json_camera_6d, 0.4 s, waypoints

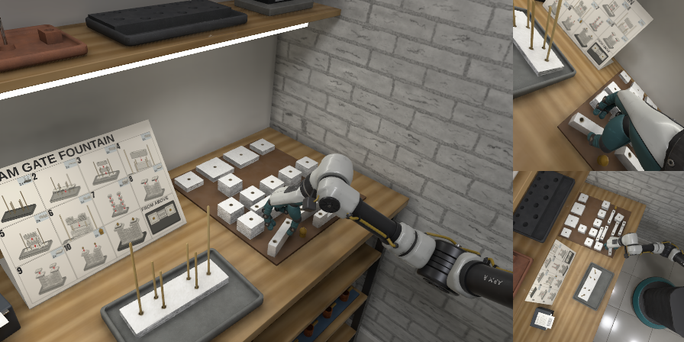R 62 143 1040, -6 83 56, -89 -30 35, 34, tips 15 22 125, 24 71 126, 6 72 125, -10 40 66, -22 39 59. Base. Camera 1575, 6 -83 -56
{"arm": {"position": [0.062, 0.143, 1.040], "rotation": [-0.456, 0.475, -0.753, -0.887, -0.304, 0.346], "gripper": 0.034, "thumb": [0.015, 0.022, 0.125], "index": [0.024, 0.071, 0.126], "middle": [0.006, 0.072, 0.125], "ring": [-0.010, 0.040, 0.066], "little": [-0.022, 0.039, 0.059]}, "base": [0.000, 0.000, 0.000]}

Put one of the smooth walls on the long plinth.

{"arm": {"position": [0.058, 0.170, 1.059], "rotation": [-0.455, 0.476, -0.753, -0.888, -0.302, 0.346], "gripper": 0.034, "thumb": [0.015, 0.022, 0.125], "index": [0.023, 0.071, 0.126], "middle": [0.006, 0.072, 0.125], "ring": [-0.010, 0.040, 0.066], "little": [-0.021, 0.039, 0.059]}, "base": [0.000, 0.000, 0.000]}
